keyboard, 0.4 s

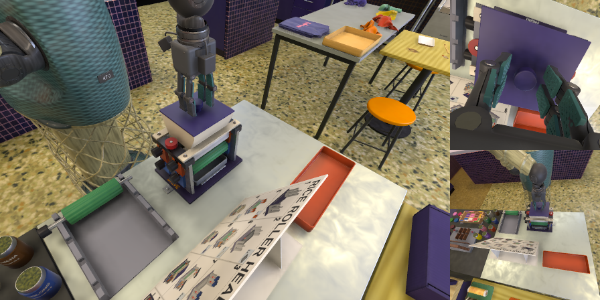R -53 326 465, 1 100 0, 69 -1 73, 48. Base. Camera 1432, 4 73 68, 100 -5 0

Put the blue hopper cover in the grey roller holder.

> x42
